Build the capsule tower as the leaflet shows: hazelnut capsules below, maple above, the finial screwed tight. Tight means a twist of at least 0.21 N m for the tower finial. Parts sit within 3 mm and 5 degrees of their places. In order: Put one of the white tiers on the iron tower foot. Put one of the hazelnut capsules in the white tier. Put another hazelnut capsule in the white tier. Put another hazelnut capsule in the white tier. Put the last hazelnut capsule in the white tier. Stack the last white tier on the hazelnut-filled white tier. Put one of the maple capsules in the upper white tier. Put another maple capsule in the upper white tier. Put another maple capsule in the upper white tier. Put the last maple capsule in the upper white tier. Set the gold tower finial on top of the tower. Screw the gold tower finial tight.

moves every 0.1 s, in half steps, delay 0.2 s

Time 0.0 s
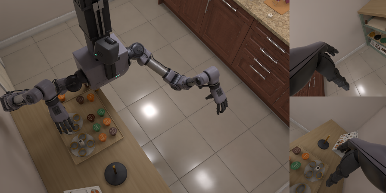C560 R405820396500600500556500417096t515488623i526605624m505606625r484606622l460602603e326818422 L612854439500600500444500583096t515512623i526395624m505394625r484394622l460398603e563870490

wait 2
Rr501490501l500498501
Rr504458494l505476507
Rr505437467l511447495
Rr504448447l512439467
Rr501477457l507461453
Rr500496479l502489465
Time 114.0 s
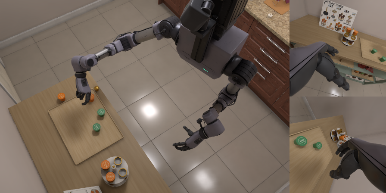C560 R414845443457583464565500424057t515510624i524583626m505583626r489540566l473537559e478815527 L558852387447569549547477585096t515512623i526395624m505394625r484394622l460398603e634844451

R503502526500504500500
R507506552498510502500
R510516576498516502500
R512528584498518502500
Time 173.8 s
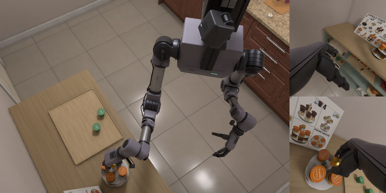C560 R466856347501600500405501469034t516521624i523571626m505570625r488543556l472540551e518832425 L606852376430569515498477597096t515512623i526395624m505394625r484394622l460398603e639845469

R498500500498384500500i500500499r500497506
R498498500500388498500r500498507l500499504
R500498500500384498500i500499500r500499505l500499504
R498498500500384498500r500500504l500499504
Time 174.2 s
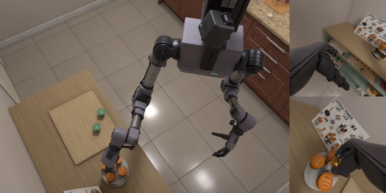C560 R466856347499600501462500407035t516522624i523572625m505572625r489540561l472539554e504836440 L606852376429569515498477597096t515512623i526395624m505394625r484394622l460398603e639845469

R498500502500384496500l500499503
R498498500500386496500l500499502
R496498500500388496500
R498498500502386496500
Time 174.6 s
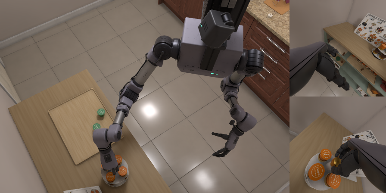C560 R466856347498600500547501412034t516522624i523572625m505572625r489540566l473538559e486827440 L606852376429569515498477597096t515512623i526395624m505394625r484394622l460398603e639844469

R500498500502390498500
R502498500502404498500
R502496500502420498500
R502496502504452498500
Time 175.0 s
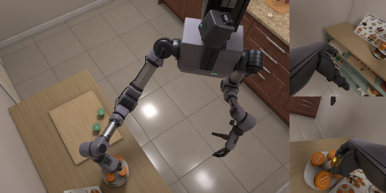C560 R466857347499600499597501474034t516522624i523572625m505572625r489540566l473538559e484812420 L606852376430569515498477597096t515512623i526395624m505394625r484394622l460398603e639844469

R504496504504482500500
R502498504
hold
hold
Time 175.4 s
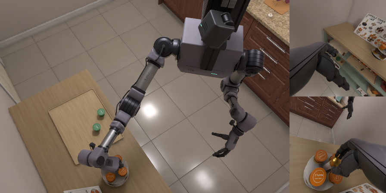C560 R466856347500600500600500503034t516522624i523572625m505572625r489540566l473538559e488799406 L606852376430569515498477597096t515512623i526395624m505394625r484394622l460398603e639844469

Rt499501500i500498500m500499500
R500500502500504500500t499504500i500495500m500495500
R498500500500508500500t500508500i499492500m500492500
R498502502500512500500t500510500i499490500m500490500
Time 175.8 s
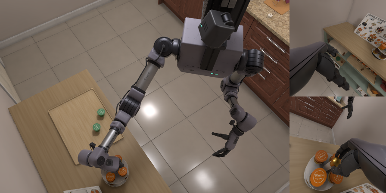C560 R466856347500600500600500503033t515523624i523571625m505571625r489540566l473538559e488799406 L606852376430569515498477597096t515512623i526395624m505394625r484394622l460398603e639844469

R498502500500532500500t500499500i500499500m500495500
R498504500500554500500t501511497i499493498m500496498r500500499l500500499
R498504500500570500500t503523492i499487495m500490495r500500497l500500498
R498504502500580500500t504533487i499482494m500486493l500500497
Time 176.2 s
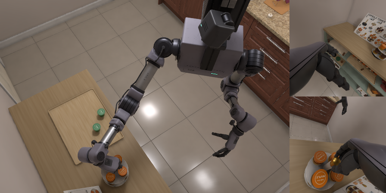C560 R466856347500600500599500484026t515525625i522567626m505565626r489540566l473538559e486804411 L606852376430569515498477597096t515512623i526395624m505394625r484394622l460398603e639844469

R500504502498584500500r500500497
R500504502498586500500i498481494m500485494r500500497l500500498
R500504500498584498500t504531488l500500498
R500504500498584500500r500500497l500500498
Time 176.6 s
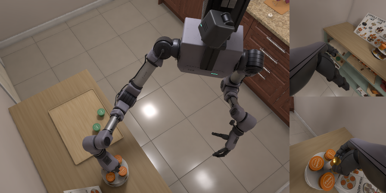C560 R466856347499600501573501432023t514528624i522566626m505565625r489540562l473538556e483819429 L606852376430569515498477597096t515512623i526395624m505394625r484394622l460398603e639845469

R500504500500584500500
R500504500500584500500r500501497l500501498
R500504500498584500500
R502504500500584502500
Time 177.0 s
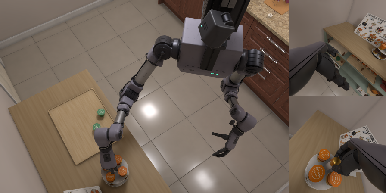C560 R466856347500600501519501402023t514527624i522566626m505564625r489540559l473538554e486828442 L606852376430569515498477597096t515512623i526395624m505394625r484394622l460398603e639844469

R500504500500584502500r500501498l500501498
R500504500500586500500
R500504500500586500500
R500504498502584502500
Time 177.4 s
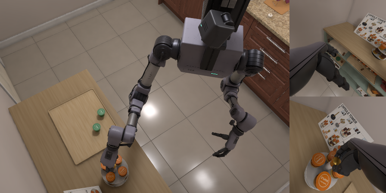C560 R466856347501600500458500409023t514527624i522566626m505564625r488542557l473539552e500835442 L606852376430569515498477597096t515512623i526395624m505394625r484394622l460398603e639844469

R500504498502586502500
R500504500502584502500
R500504500502586502500
R500504500502586502500
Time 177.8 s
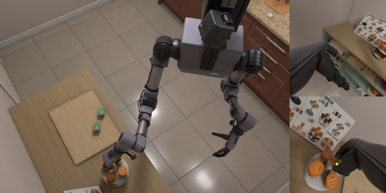C560 R466856347501600499412500452023t514527624i522566626m505564625r488542556l472539551e513836433 L606852376430569515498477597096t515512623i526395624m505394625r484394622l460398603e639844469

R500504500502586500500
R500504500500586500500
R500504500500586502500
R500504500502582500500
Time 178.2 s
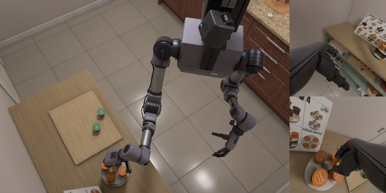C560 R466856347501600499401501513023t513527624i522565626m505564625r488542556l472539551e518829420 L606852376430569515498477597096t515512623i526395624m505394625r484394622l460398603e639844469

R500504500502572500500
R500504500502556500500
R500504502502532500500t507532488r500501500l500501499
hold
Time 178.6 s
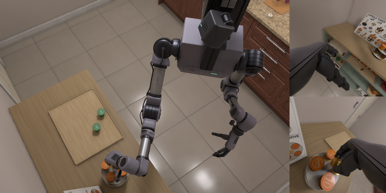C560 R466856347500600499423500564023t513527624i522566626m505564625r488542556l472539551e517817407 L606852376430569515498477597096t515512623i526395624m505394625r484394622l460398603e639844469

hold
hold
R500500500500500500500
hold
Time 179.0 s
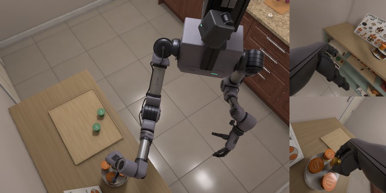C560 R466856347500600500430500571023t514527624i522566626m505564625r488543556l472540550e515813404 L606852376430569515498477597096t515512623i526395624m505394625r484394622l460398603e639844469

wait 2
R500502500t505528491i499485495m500488495
Rt502512497i499493498m500495498
R500502500500498500500t500499500i500501500m500500501
R500502500500492500500m500501500
R500500500500478500500i500501500
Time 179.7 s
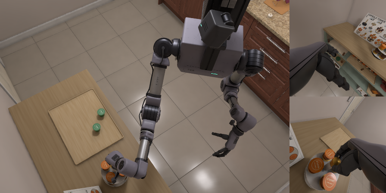C560 R466856347500600500430500571024t514526624i522566626m505565625r488543556l472540550e516813404 L606852376430569515498477597096t515512623i526395624m505394625r484394622l460398603e639844469

R500500500500460500500t500500499m500501499
R500500500500432500500t500498500i500502500m500502500
R500502498500404500500t500495500i501505500m500506500r500499502l500499502
R500502500500390500500t500496500m500506499r500499505l500499504
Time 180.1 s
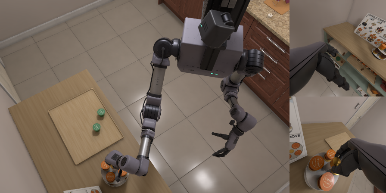C560 R466856347500600500415500553028t515524624i522568626m505567625r488543556l472540550e517817408 L606852376430569515498477597096t515512623i526395624m505394625r484394622l460398603e639845469

R500500502500390500500t500499500i500502499m500504499r500499505l500499504
R500498502500390500500m500501500r500499505l500499505
R500500500498390500500i500499500r500499505l500499504
R498500500498390500500r500499504l500499504
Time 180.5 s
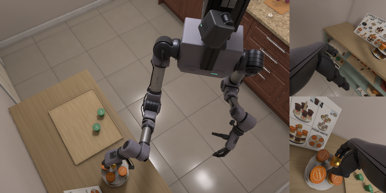C560 R466856347500600501403501474036t514521624i523572625m505572625r488542561l473539554e518832424 L606852376430569515498477597096t515512623i526395624m505394625r484394622l460398603e639845469

R498500500498390500500m500499500r500499503l500499503
R500498498500390498500
R500498500500388496500
R498498500500388496500
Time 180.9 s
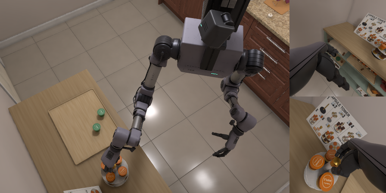C560 R466856347499600501454500411035t515522624i523571626m505572625r489540565l473538559e506836439 L606852376430569515498477597096t515512623i526395624m505394625r484394622l460398603e639845469

R498498500500388496500
R498498500500388496500
R498498500500390496500
R498498500500392496500
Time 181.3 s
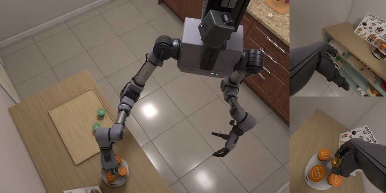C560 R466857347498600501536502407035t515522624i523571626m505571625r489540566l473537560e487829442 L606852376429569515498477597096t515512623i526395624m505394625r484394622l460398603e639844469

R500498498500394496500
R500496498500404498500
R502496500502422498500
R504496502504454498500
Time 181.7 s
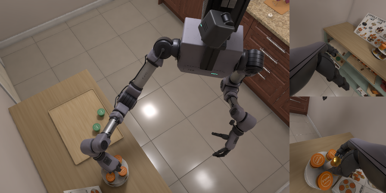C560 R466857347499600499592500461035t515522624i523571626m505571625r489540566l473537560e483816425 L606852376430569515498477597096t515512623i526395624m505394625r484394622l460398603e639844469

hold
R500500502502498500500
hold
R500498500
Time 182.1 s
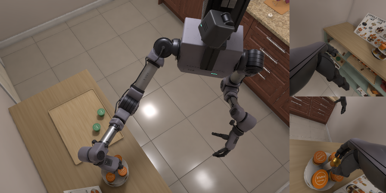C560 R466856347500600500599500488035t515522624i523571626m505571625r489540566l473537560e486805412 L606852376430569515498477597096t515512623i526395624m505394625r484394622l460398603e639844469

hold
hold
R500500500500502500500t500501500i500497500m500498500
R500500500500504500500t500505500i499494500m500495500
R500500500500506500500t500508500i499491500m500492500
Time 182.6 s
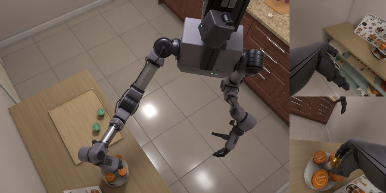C560 R466856347500600500599500488035t515522624i523571626m505571625r489540566l473537560e486805412 L606852376430569515498477597096t515512623i526395624m505394625r484394622l460398603e639844469

R500500500500512500500t500510500i499494500m500490500
R500502500500534500500t501504499i500496499m500499499
R500504500500554500500t502517495i499490497m500495497r500500498l500500498
R500506502500570500500t504528489i499484494m500489494r500500497
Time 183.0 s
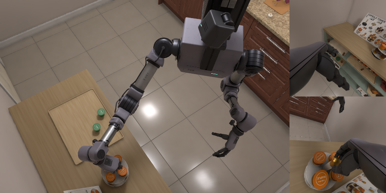C560 R466856347500600500598500482026t514525625i522566626m505565626r489540566l473537560e486807414 L606852376430569515498477597096t515512623i526395624m505394625r484394622l460398603e639844469

R500504500500578500500t504531488i499483494m500487494l500500497
R500504500498580500500t504531488i498480493m500485494r500500497
R500504500498582500500r500500497l500500498
R500504500498582500500l500500498
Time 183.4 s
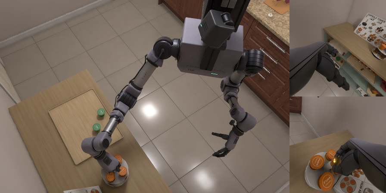C560 R466856347499600501579501439023t514527624i522566626m505565624r489540563l473537557e483819429 L606852376430569515498477597096t515512623i526395624m505394625r484394622l460398603e639844469

R500504500498580500500t505531488r500500497l500500498
R500504500498580500500
R500504500500580500500r500501497l500501498
R500504500500580500500
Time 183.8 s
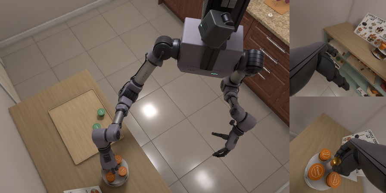C560 R466856347500600500530500405023t514527624i522566626m505565625r489540560l473537555e486828442 L606852376430569515498477597096t515512623i526395624m505394625r484394622l460398603e639844469

R500504500500582500500
R502504500500580502500m500487495r500501499l500501498
R502504500500580502500
R500504500500582502500
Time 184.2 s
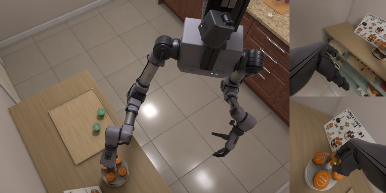C560 R466856347501600500470500405023t514527624i522566626m505565625r488541557l473538553e498835442 L606852376430569515498477597096t515512623i526395624m505394625r484394622l460398603e639844469

R500504500502582502500m500486494r500501499l500501499
R500504500502582500500
R500504502502582500500
R500506502502582502500t509532488i498482494
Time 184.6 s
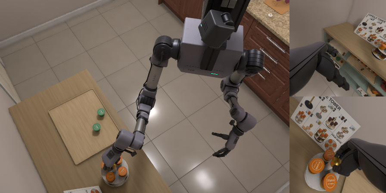C560 R466856347500600499422500438023t512527624i522565626m505565625r488542556l472539551e512836434 L606852376430569515498477597096t515512623i526395624m505394625r484394622l460398603e639844469

R500500502500468500500
hold
hold
hold
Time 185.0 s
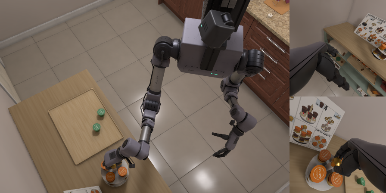C560 R466856347502600500407501463023t511527624i522564625m505565625r488543556l472540551e516834429 L606852376430569515498477597096t515512623i526395624m505394625r484394622l460398603e639844469

hold
R502502498500522500500
R502504498500542500500t504525492i499484495m500491497r500501500
R502504498500544500500t505526491m500490496
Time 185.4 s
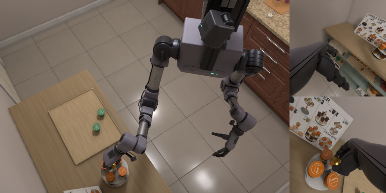C560 R466856347501600499413501452023t515527624i522566626m505564625r488543556l472540551e514835432 L606852376430569515498477597096t515512623i526395624m505394625r484394622l460398603e639844469

R502504500502536500500t508529489i499482494m500487495
R502504500502520500500t510532487i498481493m500485493
hold
Rm500485494
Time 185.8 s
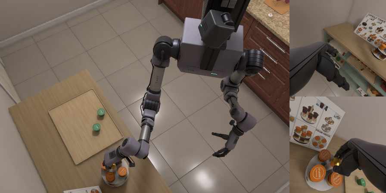C560 R466856347501600499402501478023t511527624i522565626m505566625r488543556l472540551e517833426 L606852376430569515498477597096t515512623i526395624m505394625r484394622l460398603e639844469

R502504502500502500500t512532488
hold
Rt510525492i499486496m500489496
Rt504509498i500495499m500496499
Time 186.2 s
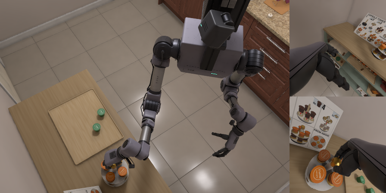C560 R466856347500600499402500480023t510527624i522565626m505565625r488543556l472540551e518832425 L606852376430569515498477597096t515512623i526395624m505394625r484394622l460398603e639844469

Rt500499500i500501500m500500499
Rm500501500
Rt500499500
Ri500500499
Rt500497500i500502500m500502500
Rt502494500i501507500m500507500r500499503l500499502
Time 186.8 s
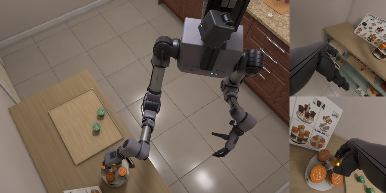C560 R466857347501600499402500481027t510525624i522567626m505568625r488543556l472540551e518832425 L606852376430569515498477597096t515512623i526395624m505394625r484394622l460398603e639844469

Rt504492500i501510499m500511499r500499505l501498505
Rt504495501i501507500m500507500r500499505l501498507
Rt503498500i500503500m500502500r500499505
Ri500499500r500499505l500500504
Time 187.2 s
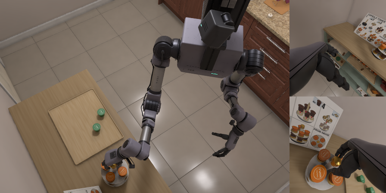C560 R466857347501600499402501481042t512519624i523575625m505576625r488542559l473538554e518833426 L606852376430569515498477597096t515512623i526395624m505394625r484394622l460398603e639845469

R500496500500498500500m500498500r500498504
R500474500500482500500i500499500r500499503
R496452506498466498500
R475448537482458492500
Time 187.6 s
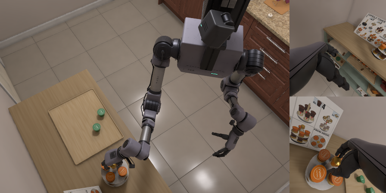C560 R466856347501600499402501479042t514518624i523575625m505576625r489541565l473538559e518833425 L606852376430569515498477597096t515512623i526395624m505394625r484394622l460398603e639844469

R458462569466460485500
R456478581462462483500
R462490571469468481500
R466498563473472479500
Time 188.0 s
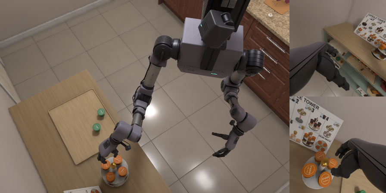C560 R461847356509598484413500451042t514518624i523575625m505575625r489541566l473538559e505837440 L606852376429569516498476597096t515512623i526395624m505394625r484394622l460398603e639845469

R468500559477474479500
R471500553479478481500
R481500537484484484500
R494500516492492490500
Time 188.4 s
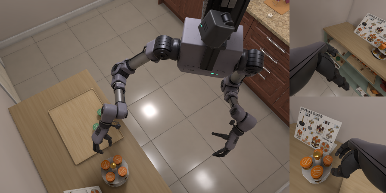C560 R454846369526592470425499434042t514518624i523575625m505575625r489541566l473538559e472823478 L606852376429569516498477597096t515512623i526395624m505394625r484394622l460398603e639845469

R500500502
hold
hold
hold
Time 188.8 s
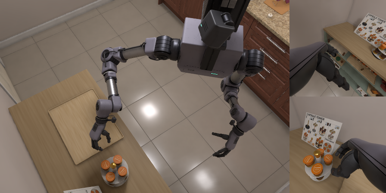C560 R453846372532588466428500430042t514518624i523575625m505575625r489541566l473538559e458804489 L606852376430569515498477597096t515512623i526395624m505394625r484394622l460398603e639844469

hold
hold
hold
hold
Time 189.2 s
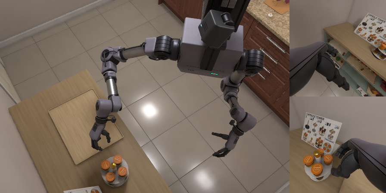C560 R453846373532588466428500430042t514518624i523575625m505575625r489541566l473538559e458803489 L606852376430569515498477597096t515512623i526395624m505394625r484394622l460398603e639844469

hold
hold
hold
hold
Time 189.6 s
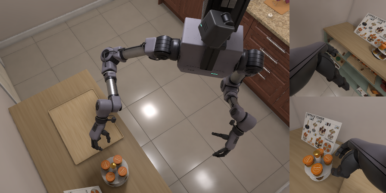C560 R453846373532588466428500430042t514518624i523575625m505575625r489541566l473538559e458803489 L606852376430569515498477597096t515512623i526395624m505394625r484394622l460398603e639844469

done
